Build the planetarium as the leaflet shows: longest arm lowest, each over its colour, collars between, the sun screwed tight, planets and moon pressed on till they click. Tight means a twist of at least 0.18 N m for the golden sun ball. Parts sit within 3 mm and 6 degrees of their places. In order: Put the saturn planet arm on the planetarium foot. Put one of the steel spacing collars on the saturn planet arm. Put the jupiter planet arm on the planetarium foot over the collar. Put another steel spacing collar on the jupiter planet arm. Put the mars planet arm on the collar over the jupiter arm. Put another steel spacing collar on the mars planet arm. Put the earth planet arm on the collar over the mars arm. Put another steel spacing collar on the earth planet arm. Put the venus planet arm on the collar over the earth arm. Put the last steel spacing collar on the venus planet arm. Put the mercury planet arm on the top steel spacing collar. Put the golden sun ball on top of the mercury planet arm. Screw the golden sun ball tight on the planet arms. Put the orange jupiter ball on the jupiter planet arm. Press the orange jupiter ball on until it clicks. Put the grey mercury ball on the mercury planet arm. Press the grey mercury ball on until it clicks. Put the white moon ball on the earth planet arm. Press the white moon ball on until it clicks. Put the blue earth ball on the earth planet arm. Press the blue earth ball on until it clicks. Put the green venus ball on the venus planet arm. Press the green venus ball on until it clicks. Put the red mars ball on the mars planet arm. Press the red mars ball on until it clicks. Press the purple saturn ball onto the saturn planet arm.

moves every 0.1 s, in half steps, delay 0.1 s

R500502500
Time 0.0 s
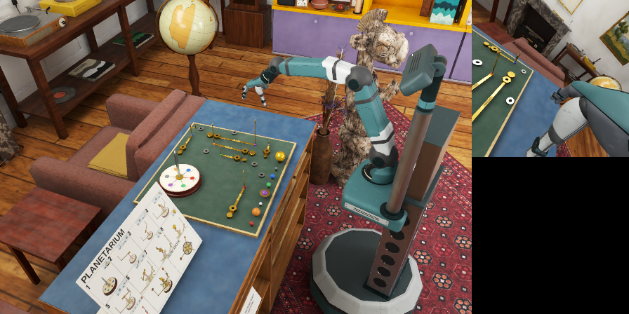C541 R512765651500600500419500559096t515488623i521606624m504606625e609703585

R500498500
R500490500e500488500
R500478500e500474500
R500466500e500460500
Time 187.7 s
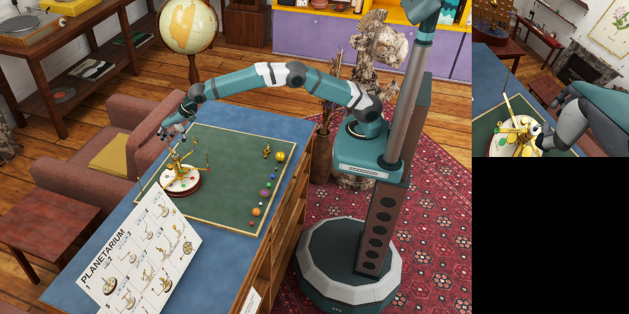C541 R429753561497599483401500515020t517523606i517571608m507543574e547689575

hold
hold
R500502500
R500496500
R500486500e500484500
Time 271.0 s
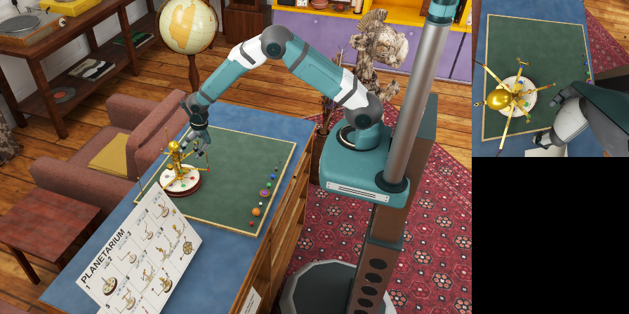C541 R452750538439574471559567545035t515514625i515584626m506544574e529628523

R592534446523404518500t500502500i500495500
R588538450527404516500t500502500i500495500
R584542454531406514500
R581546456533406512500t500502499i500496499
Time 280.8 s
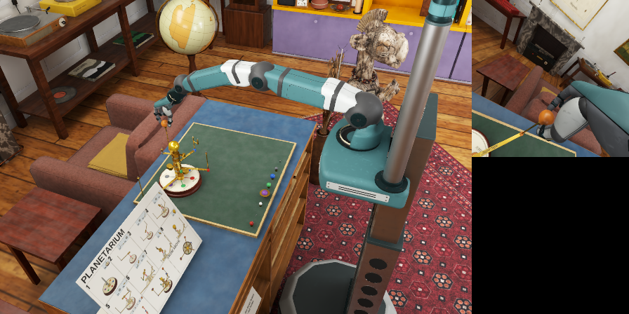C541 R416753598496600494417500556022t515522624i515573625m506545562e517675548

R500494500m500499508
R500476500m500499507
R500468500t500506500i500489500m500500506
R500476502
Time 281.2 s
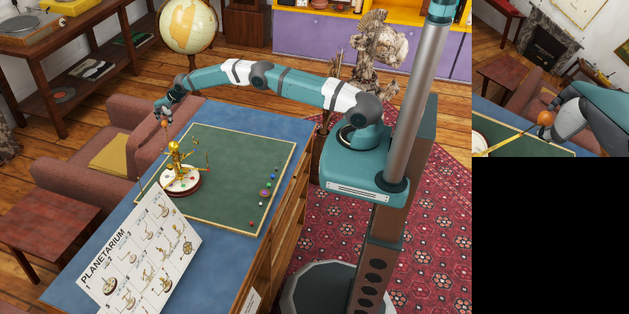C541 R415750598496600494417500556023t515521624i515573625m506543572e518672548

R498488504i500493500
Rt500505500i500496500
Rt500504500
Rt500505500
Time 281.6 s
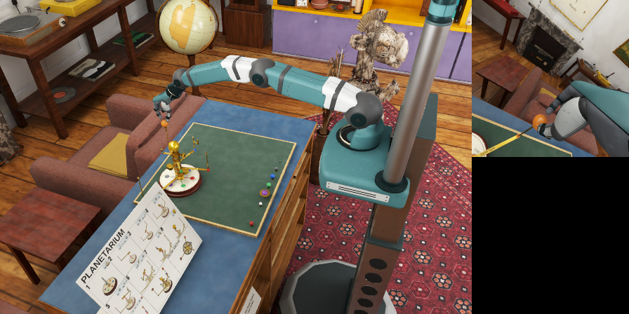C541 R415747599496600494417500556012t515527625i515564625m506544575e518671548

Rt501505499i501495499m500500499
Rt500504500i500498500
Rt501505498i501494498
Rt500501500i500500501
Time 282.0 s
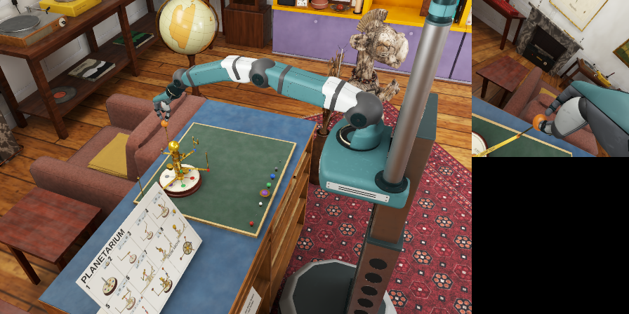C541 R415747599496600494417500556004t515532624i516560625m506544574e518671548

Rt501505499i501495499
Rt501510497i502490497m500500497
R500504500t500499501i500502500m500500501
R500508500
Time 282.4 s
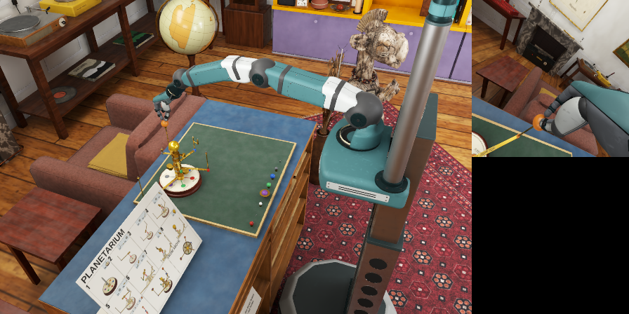C541 R415747599496600494417500556000t516538623i517554624m506544573e518671548

R500512500t499494502
R500514500i499503501
R500516500
R500520500
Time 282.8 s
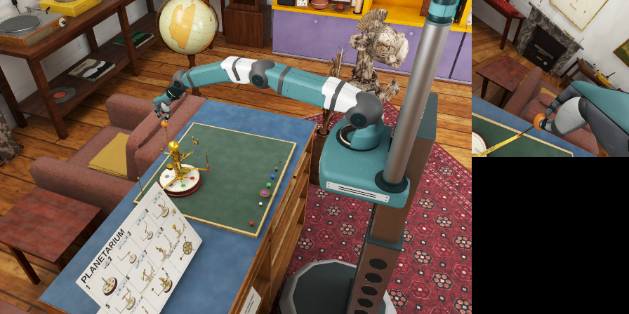C541 R415749599496600494417500556002t515535624i516560625m506544575e518673548

R500520500
R500520500
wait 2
R500522500t500498501
Rt499498501
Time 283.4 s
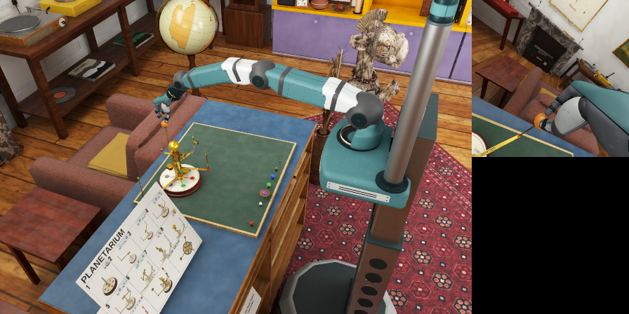C541 R415749598495600494417499556002t515534624i516560625m506544575e517673548

hold
hold
R500524502
R500526502
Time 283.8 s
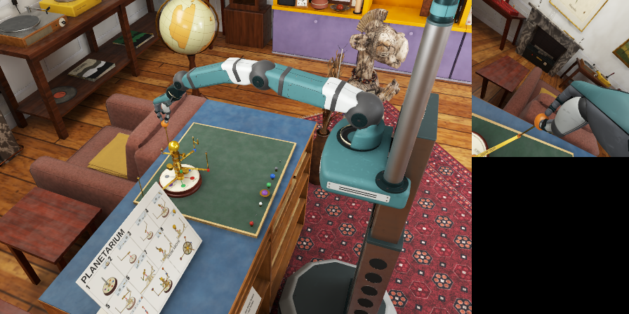C541 R415749598495600494417499556003t515534624i516560625m506544575e517673548

hold
hold
R500508500
R502490500
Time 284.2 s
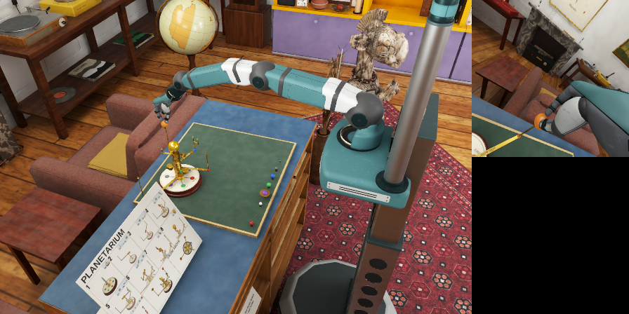C541 R415749598496600494417500556003t515534624i516560626m506544575e517674548

R510470499
R526450496t499493500i499505500
R559450486502500498500t500495500
R592464477502498498500t501497500
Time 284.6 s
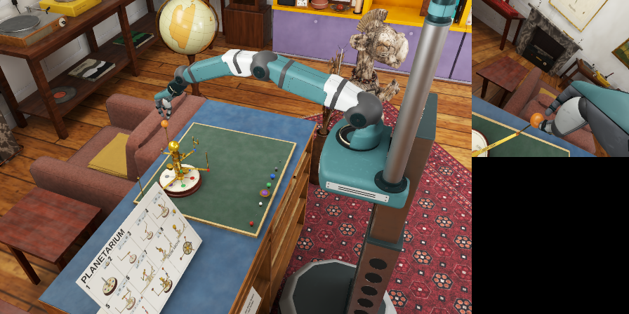C541 R419742598496600495417499556008t514530625i515562626m506544575e519665547

R612486470504498496500i500502500
R623506469
R624524471502500496500
R622536473502500494500
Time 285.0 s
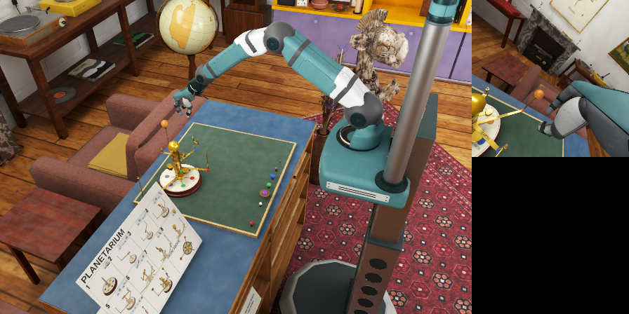C541 R445741591497600498417499556011t515529625i515565626m506544575e532635543

R620546475502500494500
R618550476502500494500
R616556476504502496500
R614558476504502496500
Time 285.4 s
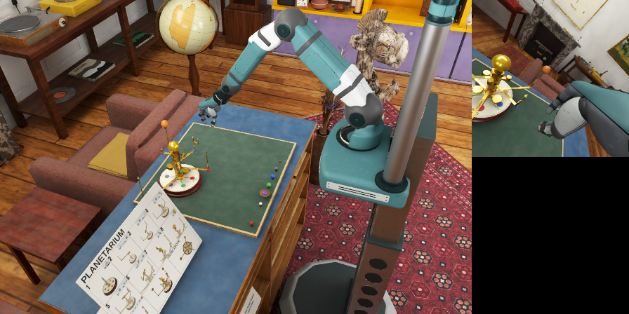C541 R466749586499600500417499556011t515529625i515565626m506544575e537629543

R614560478502504496500
R614562480502504496500
R614562482502506496500
R614562482502506496500
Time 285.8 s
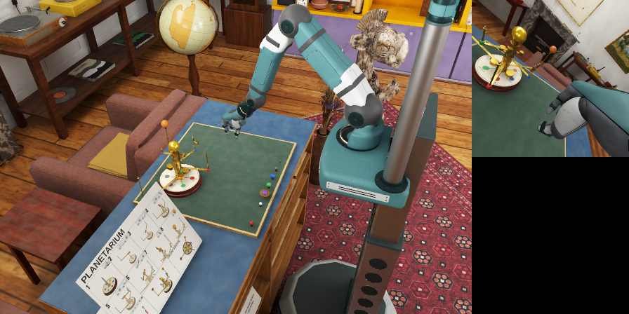C541 R493762581501600503419499559011t515529625i515565626m506544575e541628547

R614562482502508496500
R614562482502510496500
R614564482502512498500
R610568482502514498500
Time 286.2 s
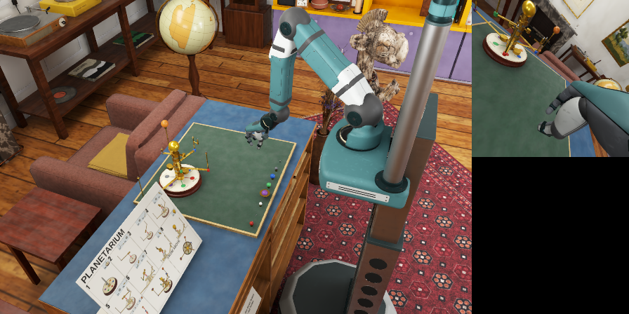C541 R516774577503600505423499564011t515529625i515565626m506544575e542635556

R595570485502514498500
R577568489500512498500
R551560494500508498500
R526546498
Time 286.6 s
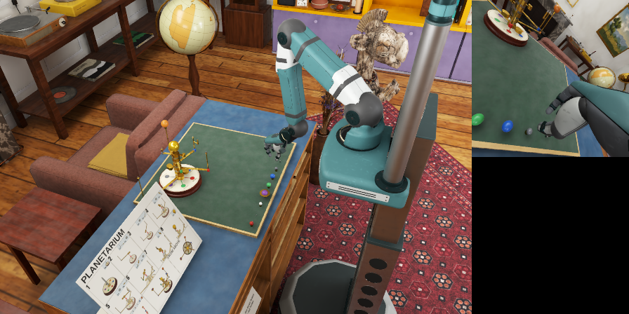C541 R531786574504600505429500570011t515529625i515565626m506544575e541646565

R510526501
hold
R500504502500500500500
R500502502
hold
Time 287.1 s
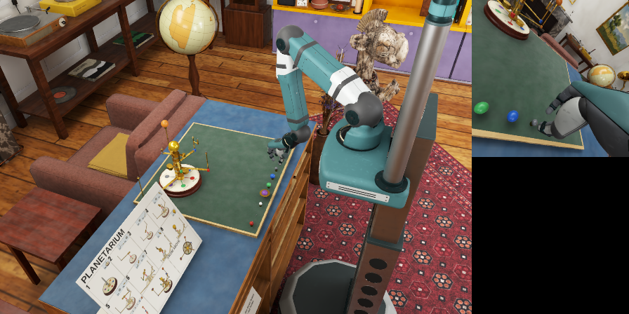C541 R533791574505600505429500571011t515529625i515565626m506544575e541653568

hold
R500514500
R500528500
R500538500
R500542500
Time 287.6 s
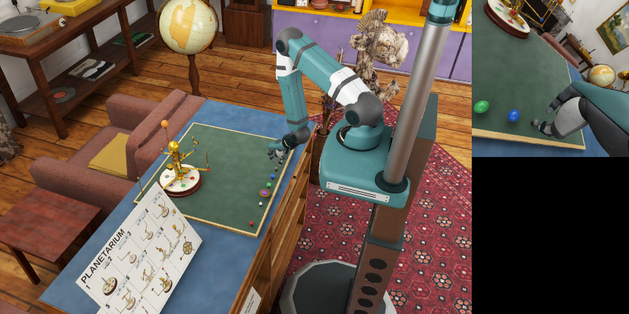C541 R533794574505600505429500571011t515529625i515565626m506544575e540658570

R500538500
R500530500t500507499i501495500
R500518500
Ri500494500
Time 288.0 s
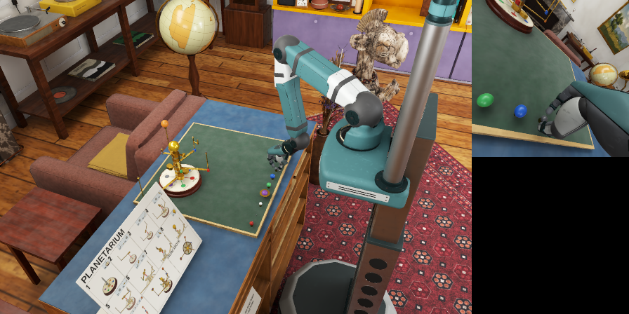C541 R533801574505600505429500571007t515531625i516563626m506544575e539664571

R500504500t500504500i500494500
R500504500t500501500i500497499m500500499
Rt500505498i501494497m500500497
Rt500508497i501493497
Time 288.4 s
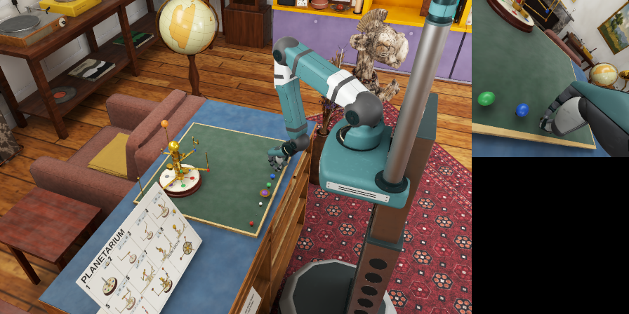C541 R533801574505600505429500571003t515534625i516559626m506544575e539665571

Rm500500497
Rt501509498m500500497
R500500500i501493498m500500497
R500490500t501508498m500500497
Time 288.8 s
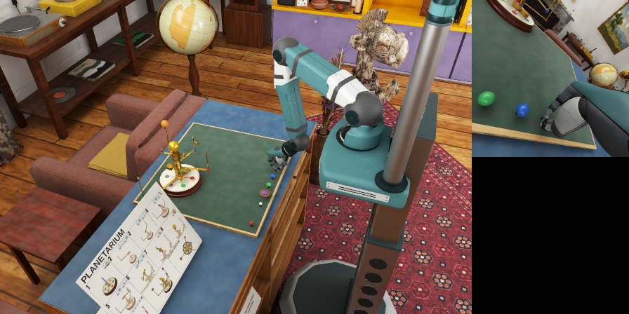C541 R533801574505600505429500571002t515535624i516559625m507544570e539665571

R498478500
R490472501500498500500i501492498m500500497
R480470501500496500500
R466462502500492500500
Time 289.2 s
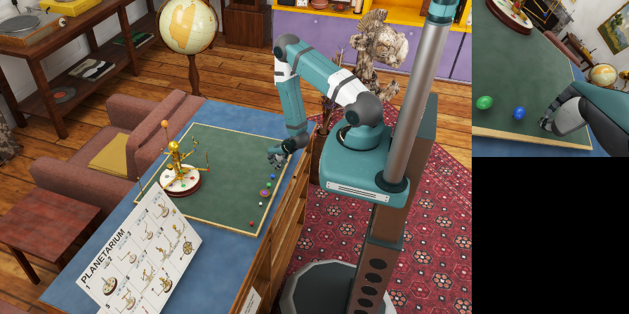C541 R532797574505600505429500570002t515535624i516559625m507544567e539658569

R450456502500490500500m500500497
R442454502500488500500
R440454502500488500500
R440454502500488500500m500501498
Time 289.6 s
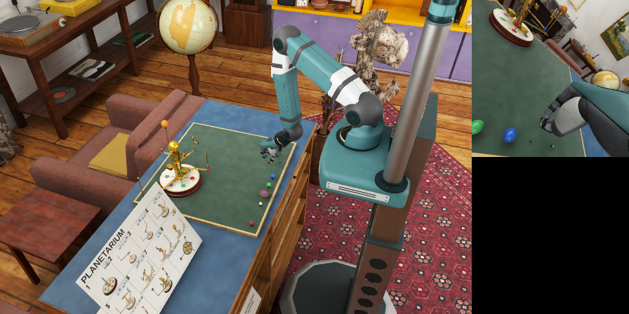C541 R522787575504600505424500565002t515535624i516559626m507544564e537647561

R438454502500488500500
R438456500500490500500
R438456500500490500500
R436458499500490500500
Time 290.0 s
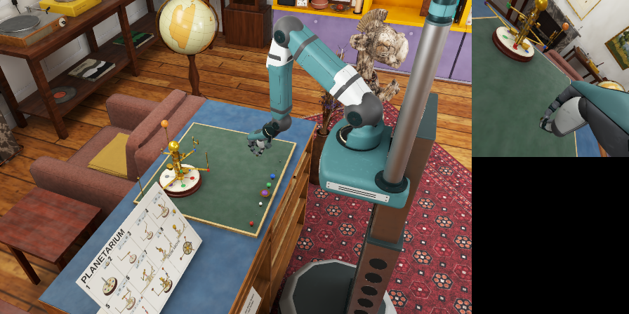C541 R509778575504600506419500558002t515535624i516559626m507545563e538637553

R436458499500490500500
R436458499500490500500
R436458499500490500500
R434460499500492500500
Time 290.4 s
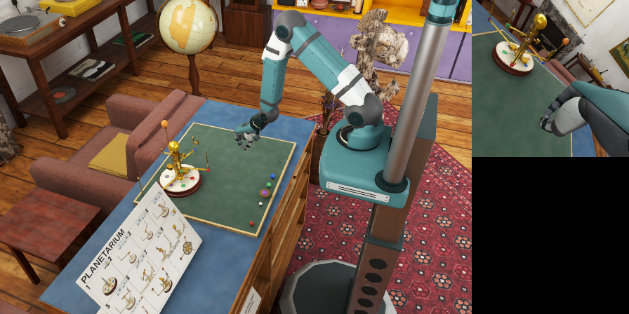C541 R496768575504600506415500552002t515535624i516559626m507545563e538631547

R434462497500492502500
R434464497500492502500
R434464495500492500500
R432464497500492500500
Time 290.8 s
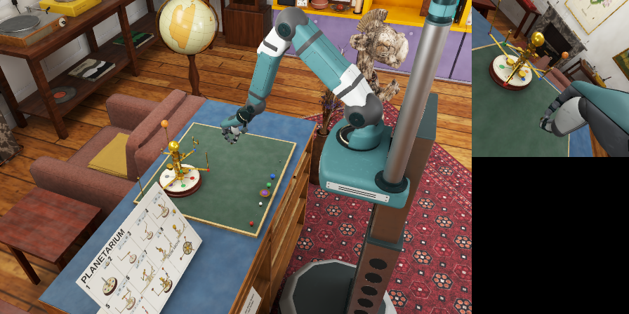C541 R483760575503600506412500547002t515535624i516559626m507545563e538628542

R432464495500492500500
R432466495500492500500
R430468495500492500500
R430470495500492502500
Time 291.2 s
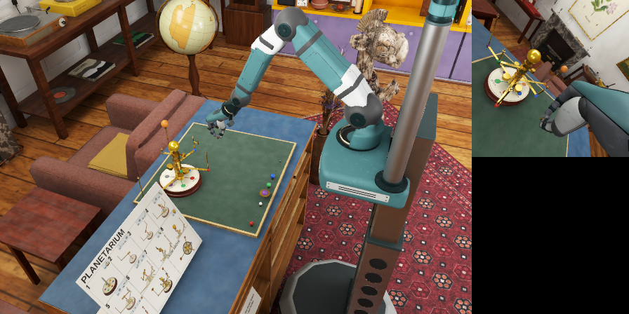C541 R469752575503600506409500542002t515535624i516559626m507545563e536627538

R430472493500492502500
R430474493500492500500
R428476493500492500500
R426480491500494502500
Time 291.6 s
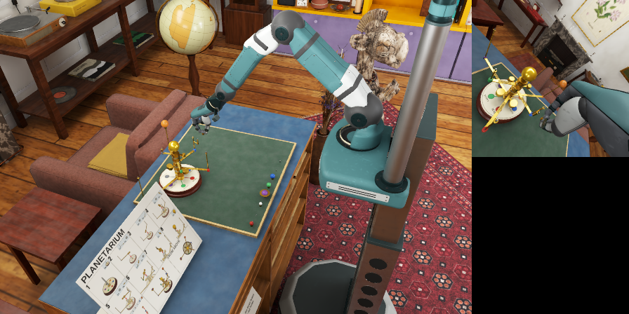C541 R454746574503600507407500537002t515535624i516559626m507545563e533630536

R427482489500494502500
R425486487500492500500
R425490487500492500500
R425498485500494502500
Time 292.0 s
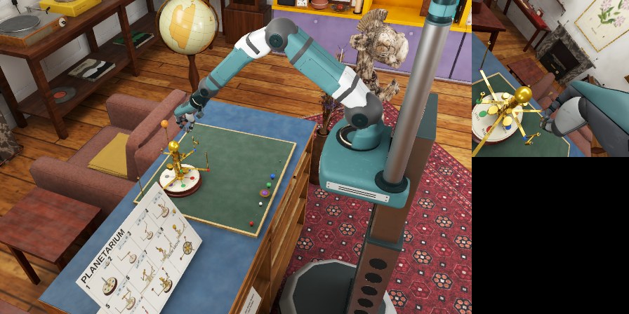C541 R441743572502600507405500533002t515535624i516559626m507545563e529634535

R425504481500494502500
R429516479500492502500
R434526475500492500500
R444540474500492500500
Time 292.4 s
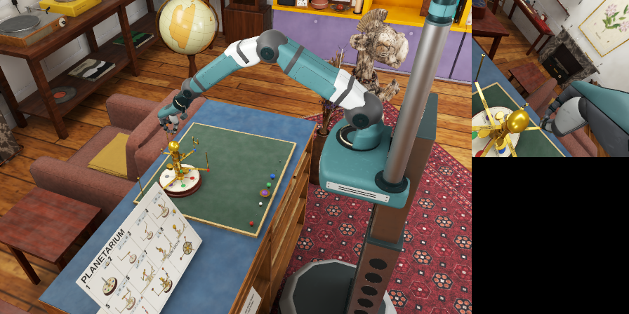C541 R426743569502600507404500528002t515535624i516559626m507545563e522643534

R456546475500494502500
R473542480
R487532487500498502500
R496518494
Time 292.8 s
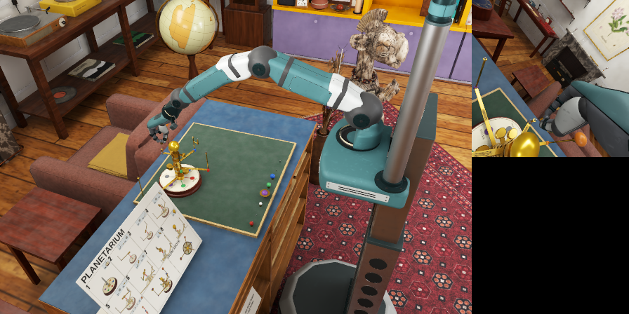C541 R416752564502600506403500524002t515535624i516559626m507545563e516656533

R500510498
hold
hold
R500502498
